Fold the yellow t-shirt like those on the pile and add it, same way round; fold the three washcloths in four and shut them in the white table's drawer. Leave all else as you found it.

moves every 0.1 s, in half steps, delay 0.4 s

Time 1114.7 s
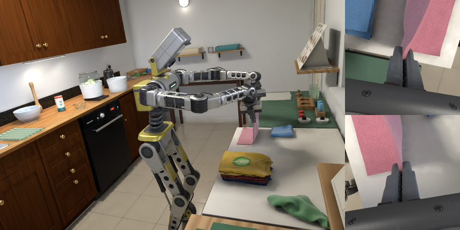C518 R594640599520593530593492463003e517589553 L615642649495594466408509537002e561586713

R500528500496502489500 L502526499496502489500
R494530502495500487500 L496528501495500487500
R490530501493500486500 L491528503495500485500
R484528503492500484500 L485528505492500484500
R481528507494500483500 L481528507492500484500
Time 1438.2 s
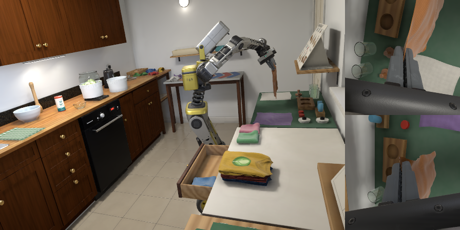C518 R672596733541583463411545502002e599537703 L691596782530584455418547532001e611562840

R529512487495500492500e517522494 L529514493497498490500
R534514484493500489500e517526494 L537516490496500486500
R540520482492500485500e520532496 L543522487494500485500
R548524479492500483500e522538496 L549526485492498483500
R552528476492500483500e524542495 L553532484492498481500
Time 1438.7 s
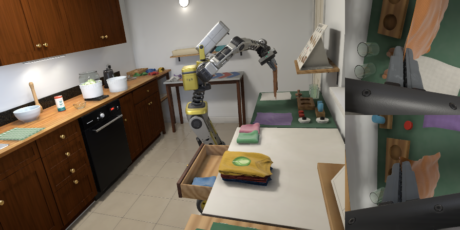C518 R675597732544581462412548501002e601538703 L694598781533582454419550531001e612562840

R552532476492500481500e527550493 L555534484494500479500
R550534478492500483500e525556493 L551538484494500481500
R546534479492500485500e522556496 L547538487494498483500
R538532482493502487500e516554496 L539534490494498485500
R531528485495500489500e514544498 L531530493497498488500
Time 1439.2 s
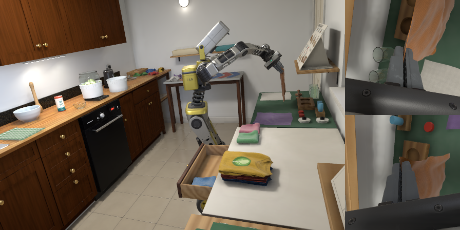C518 R685602728554573458419559497002e606547701 L704604777544575450426562528001e616568836

R523524487495500490500e508534499 L526524495497498490500
R519518490497500492500e506528499 L520518496497500492500
R511512493 L512512501
R503504494
R500500496498502500500 L500500504500498498500
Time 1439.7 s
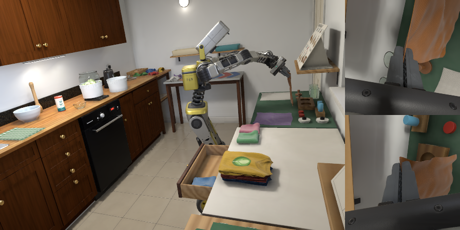C518 R697611724564561454428569493002e611561700 L716614772554565447436573525001e619575830

hold
hold
hold
hold
hold
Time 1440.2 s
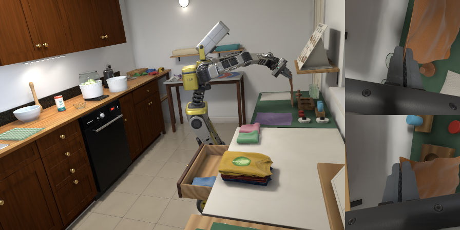C518 R699613723566559453430572493002e612565700 L718616772556563446438575524001e620578829

hold
hold
hold
hold
hold
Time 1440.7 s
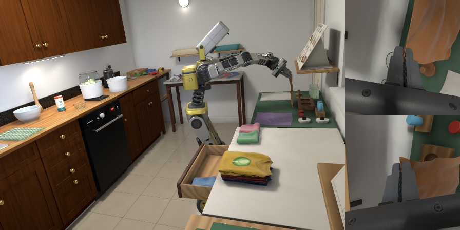C518 R699613723566559453430571493002e612565701 L718616772556563446439575524001e620578829

hold
R499510494 L504508502500500498500
R501518494500502500500 L504516500
R503522494e503522494 L504520500
R502520496500500498500e507522493 L504516502500500498500
R502520496e506520497 L502516502
R500518496498502498500e502520498 L500516502498500498500
R494518499e502516498 L494514505
R486516502e503512492 L489514507500500498500
R478514504e502510486 L481514510
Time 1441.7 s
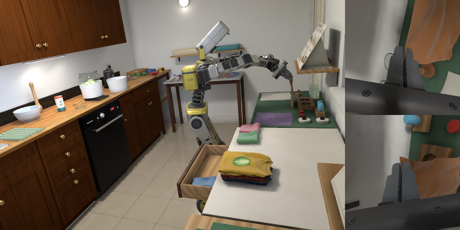C518 R699617723566559453431572493002e612568700 L719619771556562446439576524001e621580828

R474514505e504514483 L475514513
R473514507e504516485 L473514513
R471516507500500502500e504518481 L471514513500500502500
R469516509500500504500e502520482 L471516515
R469516509e503524488 L471516515500500502500
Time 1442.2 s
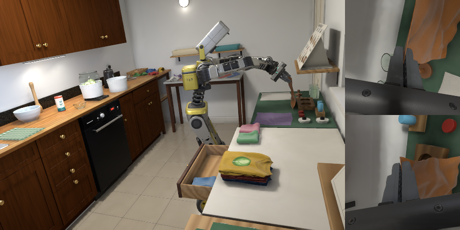C518 R697622724566558453432573493002e613572698 L716623772557561445440577523001e619582831

R467518510500502502500e501524490 L468518516500500504500
R465518510500502504500e501526492 L466516516502500504500
R463520510e499530490 L466518516
R463524510500502504500e499530494 L466522516500500502500
R463526512e497526494 L466526516500500504500
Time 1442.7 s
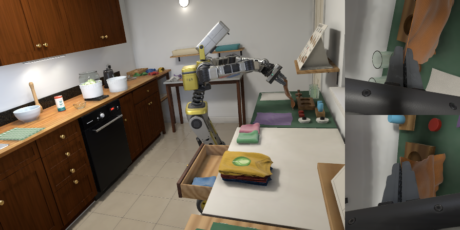C518 R689626727566559453431572493002e614577694 L708627775556562445439576524001e615582839

R463530512500500504500 L464528518
R463530512 L466526516500500502500
R463532512500502504500e494532499 L464532516502500504500
R463534512e492546501 L464534516
R463536510500500504500e492548501 L466532516500500502500
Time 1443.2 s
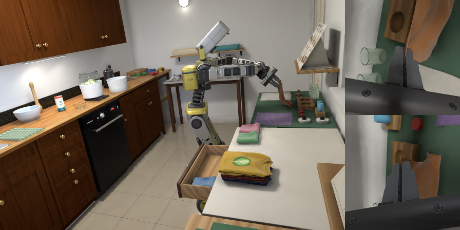C518 R680630730564561454429570495002e614584692 L700632778554564446438574525001e609582845

R463536512500500504500e490546503 L466534516500500504500
R465536510e489546505 L468534516
R465538510498500504500e487546507 L469536515502498502500
R467538510e485544508 L469536513502498502500
R469536509500502502500e485540508 L471532513500500502500
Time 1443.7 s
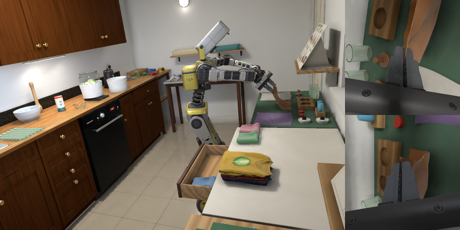C518 R669640734562564455427568495002e612594691 L690641782552566446436572526001e604583851

R471536509500502502500e483540508 L473534515500500504500
R473536509500500504500e483538508 L475534513
R473534507e483534506 L475532513502500502500
R475532507500500504500e485530508 L477530513
R477532507e485528508 L479528510500500502500
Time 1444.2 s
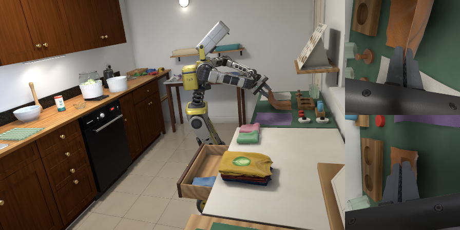C518 R661649738561565455426567496002e609605693 L681650786551568447434571526001e600584854

R478532504e485526508 L481528510500498504500
R480530504498500504500e485524508 L481526510
R482528504e485524508 L483526510502500502500
R484526504 L485524510
R484524504500502502500 L489522507500500502500
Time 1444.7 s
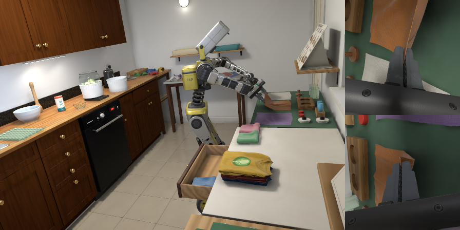C518 R654658740559567456424565497002e604614695 L675658788550569447433569527001e597586856

R486522504 L489520507
R488522501500500502500e488518503 L491518507
R490522501e486518504 L491518507
R490520501e488514503 L491518507502498502500
R490518501498500502500e490512505 L493518507
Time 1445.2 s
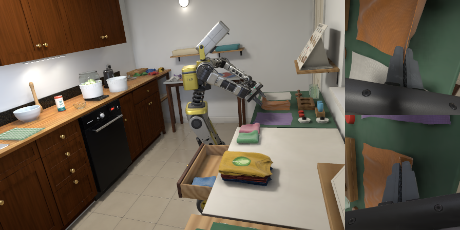C518 R649665742558568456423564497002e601619696 L671665790548571448431567527001e596588856

R490518501498500504500e490512503 L494516505500500502500
R492516501 L494514505
R496512498 L496508504
R498506498
hold
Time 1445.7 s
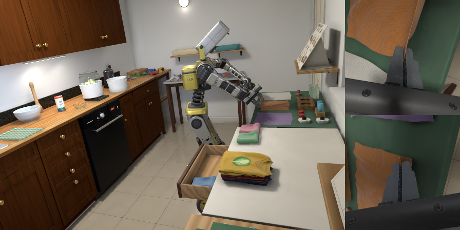C518 R647669743558569456423563497002e598623697 L668669791548571449430566527001e596589856

hold
R504498500500500502514 L504496502502498500514
R508496499e496504502 L508492501
R508496499 L506494497500500502500
R502500502500500500508 L502498500500500502508
